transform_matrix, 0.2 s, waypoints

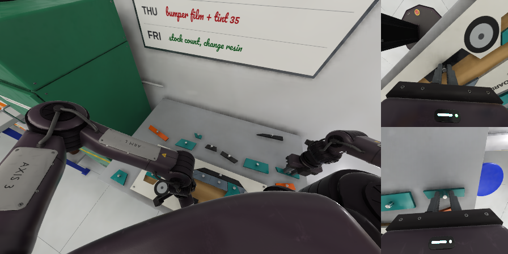R 192 -549 11, 0 0 -100, -60 -80 0, 23. L 234 -25 22, 0 0 -100, 99 11 0, 11. Base. Camera 126 -25 646, 58 -17 -79, -28 -96 0
right matrix: 0.801 -0.598 -0.004 0.192 -0.598 -0.801 0.002 -0.549 -0.004 0.001 -1.000 0.011; gripper: 0.023
left matrix: -0.114 0.993 -0.003 0.234 0.993 0.114 0.003 -0.025 0.003 -0.002 -1.000 0.022; gripper: 0.011
base: 0.000 0.000 0.000

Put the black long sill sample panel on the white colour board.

right matrix: 0.801 -0.599 -0.004 0.191 -0.599 -0.801 0.002 -0.548 -0.004 0.001 -1.000 0.011; gripper: 0.001
left matrix: -0.114 0.993 -0.005 0.234 0.993 0.114 0.006 -0.025 0.006 -0.005 -1.000 0.021; gripper: 0.024
